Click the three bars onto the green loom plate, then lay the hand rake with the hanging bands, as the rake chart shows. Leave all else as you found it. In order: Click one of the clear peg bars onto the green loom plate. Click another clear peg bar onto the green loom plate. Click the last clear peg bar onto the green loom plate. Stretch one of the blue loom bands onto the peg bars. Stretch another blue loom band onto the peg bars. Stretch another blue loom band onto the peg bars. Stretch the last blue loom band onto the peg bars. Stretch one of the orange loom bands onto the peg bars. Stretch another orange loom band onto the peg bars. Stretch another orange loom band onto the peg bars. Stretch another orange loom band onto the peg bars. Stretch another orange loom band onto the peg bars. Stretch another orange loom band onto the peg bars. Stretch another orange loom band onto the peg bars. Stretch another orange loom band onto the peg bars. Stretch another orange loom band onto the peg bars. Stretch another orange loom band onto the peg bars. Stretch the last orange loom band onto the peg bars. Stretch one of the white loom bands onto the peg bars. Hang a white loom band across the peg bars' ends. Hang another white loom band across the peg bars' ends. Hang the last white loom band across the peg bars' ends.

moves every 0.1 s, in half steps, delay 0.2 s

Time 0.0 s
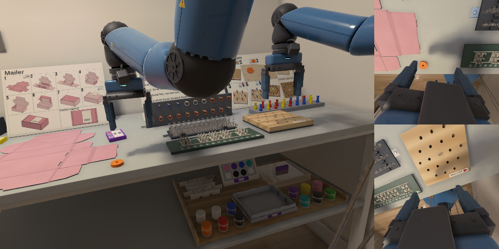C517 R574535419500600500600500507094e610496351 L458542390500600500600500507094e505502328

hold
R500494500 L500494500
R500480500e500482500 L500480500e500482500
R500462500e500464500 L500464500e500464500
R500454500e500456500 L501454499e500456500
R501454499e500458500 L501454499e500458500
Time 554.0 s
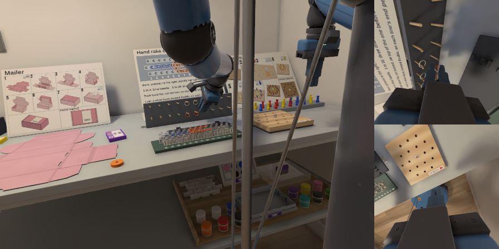C517 R594526413501599514600500498002e598495329 L512549464472574561510566425012e501490354

L494516514
L495514513
L495512510
L497508508501500501500
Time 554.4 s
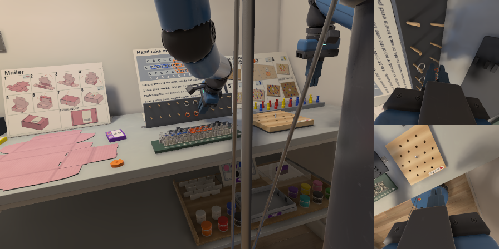C517 R594526413501599514600500498002e598495329 L511552466472574561510566425012e502489356

L495510510
L493510510499500501497
hold
L493510507
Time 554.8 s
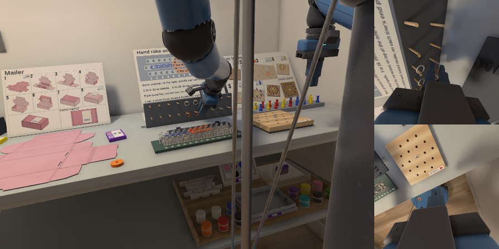C517 R594526413501599514600500498002e598495329 L511553467472573562510566426012e502489358

hold
hold
hold
hold
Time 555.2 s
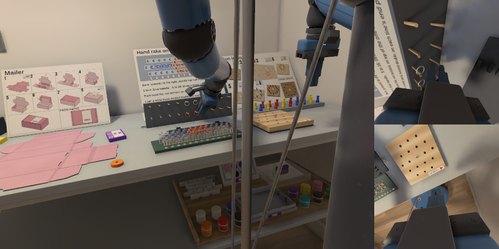C517 R594526413501599514600500498002e598495329 L511553467472573562509566426010e502489358

L493506504499498501496
L494506503
hold
hold
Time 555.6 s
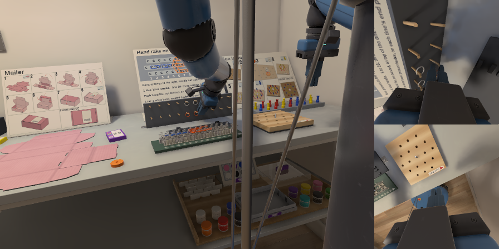C517 R594526413501599514600500498002e598495330 L510554468472573562509566426008e502489359

hold
L500502500497500500497
hold
hold
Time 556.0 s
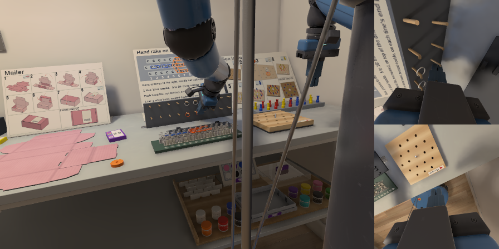C517 R594526412501599514600500498002e598495329 L509554469471573562510566426000e502488360

hold
L501500499
L501498499
L500496500
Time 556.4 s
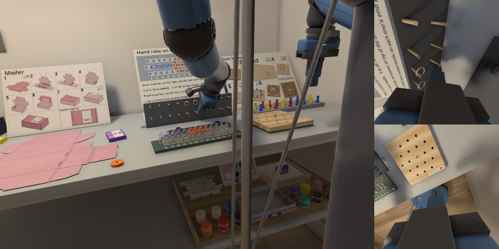C517 R594526413501599514600500498002e598495329 L510554469471574561510566425000e502488360

hold
hold
hold
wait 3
L501502501
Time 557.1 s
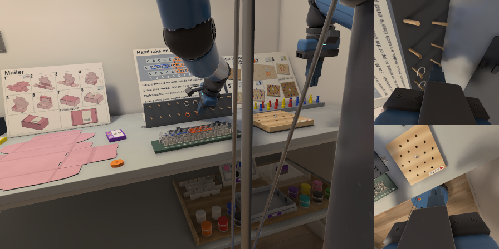C517 R594526413501599514600500498002e598495329 L510554469471574561510566425000e502488360

L500502503500500500510
L500500503500500500508
hold
hold
hold
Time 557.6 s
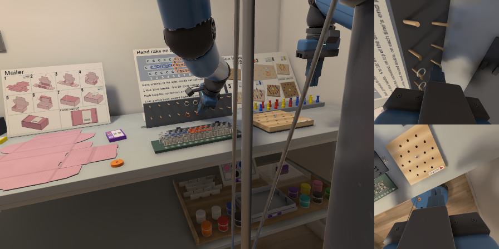C517 R594526413501599514600500498002e598495329 L510554469471574561510566425000e503488361

hold
hold
hold
hold
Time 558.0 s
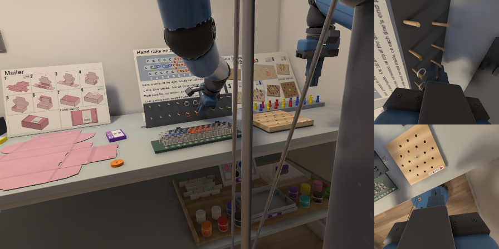C517 R594526413501599514600500498002e598495329 L510554469471574561510566425008e503488361

hold
hold
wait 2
L499502501
hold
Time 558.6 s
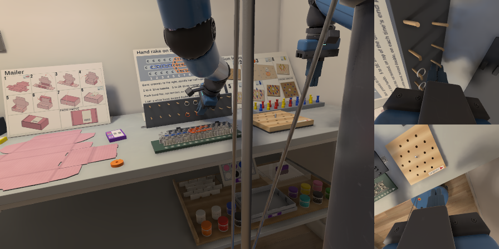C517 R594526413501599514600500498002e598495329 L510554469471574561510566425006e503488361

hold
L500500497
L500500494
L500500494
L502500496
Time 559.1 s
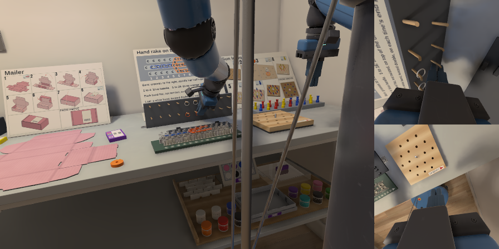C517 R594526413501599514600500498002e598495329 L510554469471574561510566425006e502488361

L502500496500500500506
hold
hold
hold
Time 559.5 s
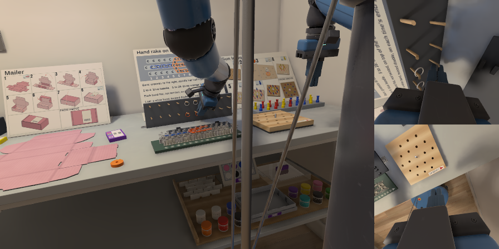C517 R594526413501599514600500498002e598495329 L510555468471574561510566425006e502488360

hold
hold
hold
hold
L500500500500500500497
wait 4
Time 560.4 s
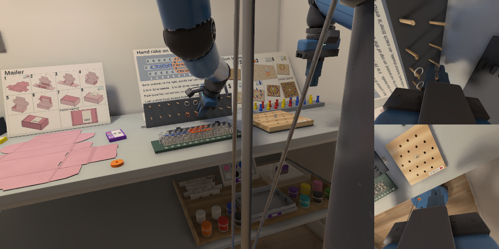C517 R594526413501599514600500498002e598495329 L510555468471574561510566425012e502488360

L501498499500500500497
hold
hold
hold
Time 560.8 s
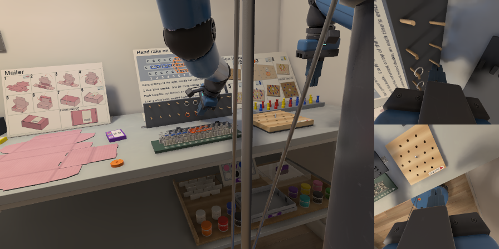C517 R594526413501599514600500498002e598495329 L510554468471574561510566425001e502488360

hold
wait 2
L499494499
L500490497
L503492489
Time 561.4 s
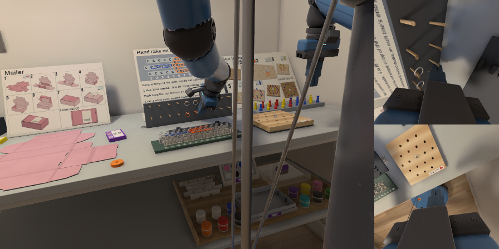C517 R594526413501599514600500498002e598495329 L510554468471574561510566425001e502488360

L505496482
L505498479
L506498480
L505500479
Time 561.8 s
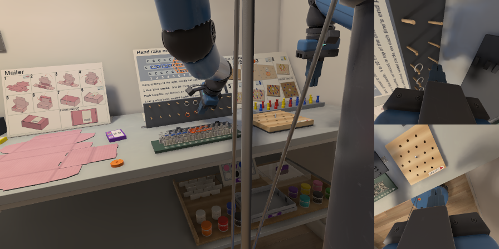C517 R594526413501599514600500498002e598495329 L511553465471574561510566425001e502489357

L505500479497502500500
L502498479490504498500
L501498477486504497500
L499498479480506496500
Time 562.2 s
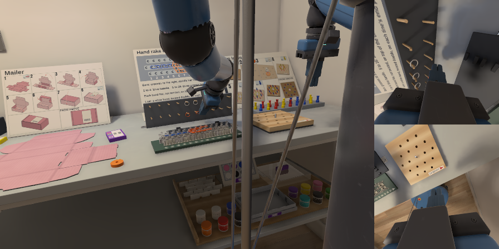C517 R594526413501599514600500498002e598495329 L512553461472575560509564424001e501491353

L499498479476508495500
L499496479475508493500
L499496479473508492500
L498494480473510492500
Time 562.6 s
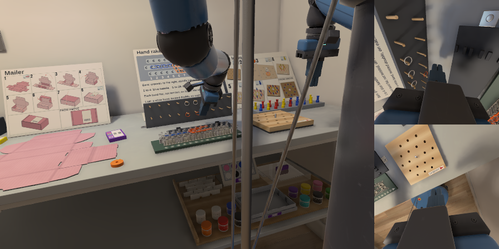C517 R594526413501599514600500498002e598495329 L512552456477584548507551414001e500491352

L498492480475510493500
L498492480475510493500
L497492481475510490500
L495492483475508490500
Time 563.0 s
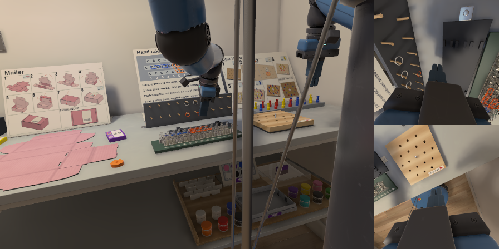C517 R594526413501599514600500498002e598495329 L512552450485594532502532405001e499491354

L497496479475508490500
L497500473475510490500
L497496473476510489500
L497494470479508489500
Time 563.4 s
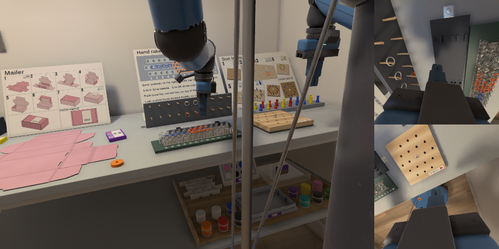C517 R594526413501599514600500498002e598495329 L511551446493598516497516401001e498489359

L497494470485506489500
L498494472492504488500
L498496469495502488500
L497496467498500491500
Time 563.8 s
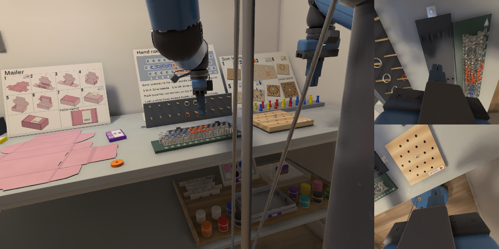C517 R594526413501599514600500498002e598495329 L510549440502600501491501400001e497488360

L497494470499500490500
L498494472499500490500
L498496472499500490500
L498496472499500490500
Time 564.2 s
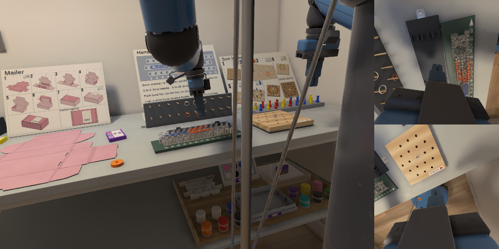C517 R594526413501599514600500498002e598495329 L509548433510599499491500400001e494491355

L497494470499500490500
L497494470500500492500
L498494472500500492500
L498494472498496491500
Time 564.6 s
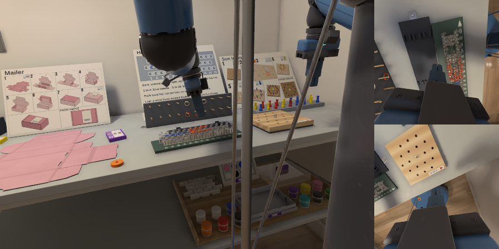C517 R594526413501599514600500498002e598495329 L509547426518598498491500400001e493492348

L497496473499490493500
L498498480501478499500
L498498486504464504500
L498498491507450507500
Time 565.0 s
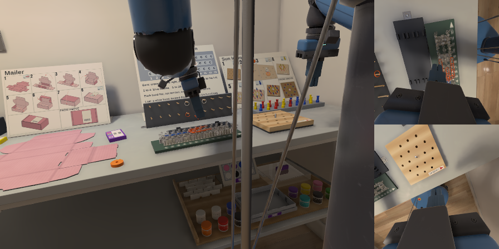C517 R594526413501599514600500498002e598495329 L508546421523597499494500400001e492494342

L499498496508440509500
L497498497510436507500
L497498497513434505500
L494498497514434501500
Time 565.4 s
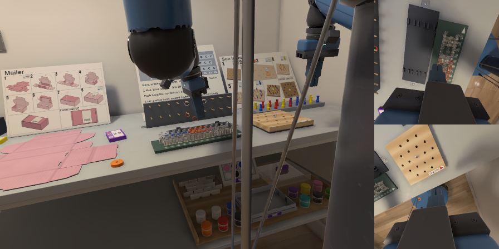C517 R594526413501599514600500498002e598495329 L508546419515598513536507407001e492495333

L494498497516436499500
L493498495519436497500
L495496494521436494500
L493496493523438492500
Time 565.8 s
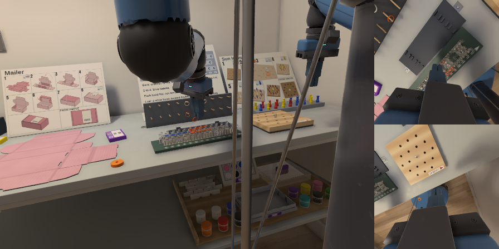C517 R594526413501599514600500498002e598495329 L507546419505596527572515432001e491495324

L493496493523438490500
L492496491525440485500
L492496488526442484500
L493494490526446484500
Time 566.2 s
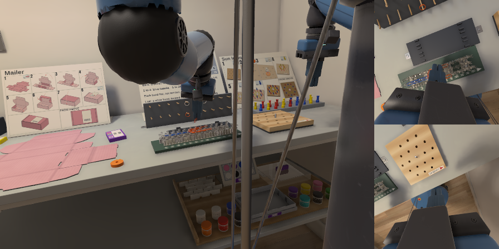C517 R594526413501599514600500498002e598495329 L505545417493589545597516483001e488495315

L493496490525454485500
L496500493519466488500
L497506494513478491500
L499510499
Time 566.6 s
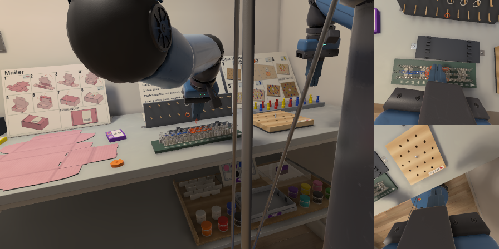C517 R594526413501599514600500498002e598495329 L504544415484581556597504522001e484493308

L499514499501498499500
L499510499500498500500
hold
hold
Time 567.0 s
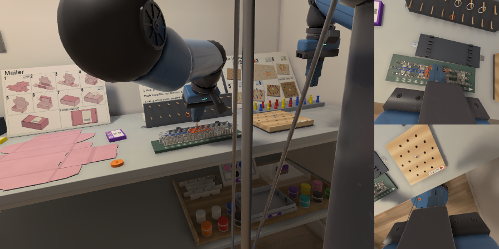C517 R594526413501599514600500498002e598495329 L503546414482579559596500529001e483493306

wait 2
L501504501503500500500
L501510501
L501514501503502500500
L503510503
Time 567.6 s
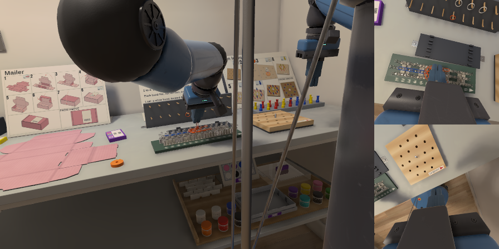C517 R594526413501599514600500498002e598495329 L503547415482578560596500530001e483493307

L504510502
L507508502
L508506503497500500500
L510502505
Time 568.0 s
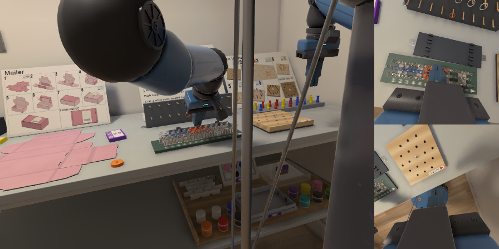C517 R594526413501599514600500498002e598495329 L504550415482578560596500529001e483493307

L513500505496500498500
L513500505496500498500
L513500505496500498500
L511500503493500498500
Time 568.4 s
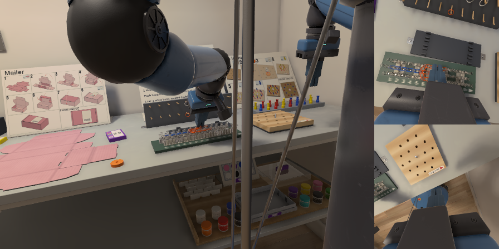C517 R594526413501599514600500498002e598495329 L506550416483579558596500529001e483493309

L508500503489500497500
L504500504486500494500
L503502503485500495500
L503502503485500495500
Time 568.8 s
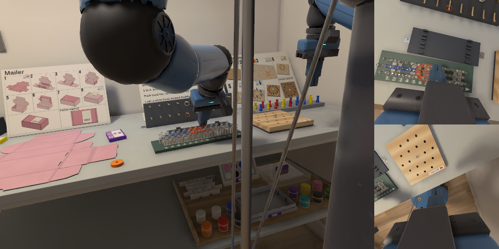C517 R594526413501599514600500498002e598495329 L508550416484583553596500529001e485494312

L503502503485500495500
L504500502485500495500
L504500502485500495500
L504502502483500494500
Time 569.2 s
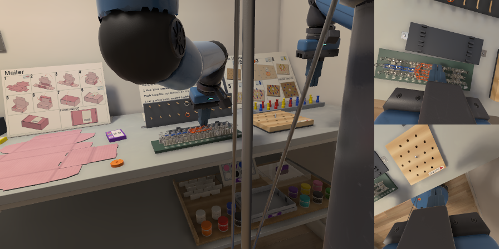C517 R594526413501599514600500498002e598495330 L509551417487590543596500529001e487495317

L503502503483500494500
L503500503485500495500
L503502503485500495500
L503502503485500495500
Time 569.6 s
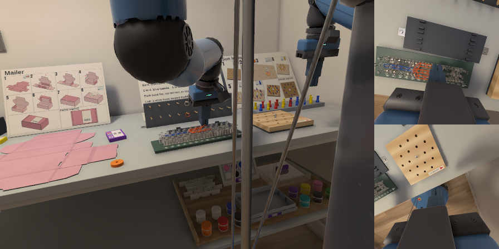C517 R594526413501599514600500498002e598495329 L510551418491595531596499529001e490495323

L504500502485500495500
L503500500485500495500
L504502502485500495500
L504502502485500495500
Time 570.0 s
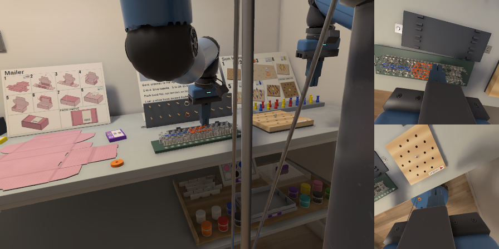C517 R594526413501599514600500498002e598495329 L511552418495598520596499529001e492495329

L503500503485500495500
L504500502485500495500
L504500502485500495500
L504502499487500495500
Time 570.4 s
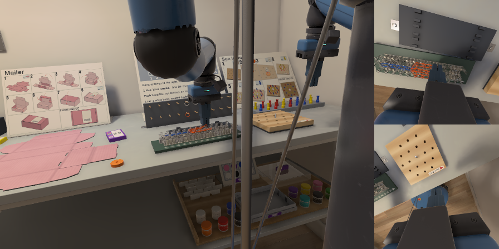C517 R594526413501599514600500498002e598495329 L511552418498600509596499529001e493495335

L503502494
L503500492
L505500490500504500500
L506500492500512500500
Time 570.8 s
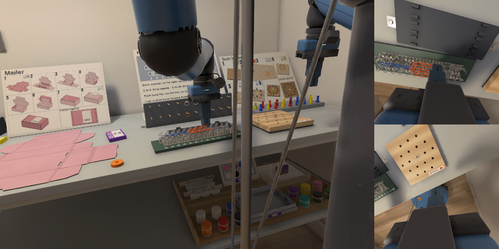C517 R594526413501599514600500498002e598495329 L512553418500600501596499529001e494494339

L506500495500524500500
L504500496499536499500
L506500497497550500500
L509500498500562500500
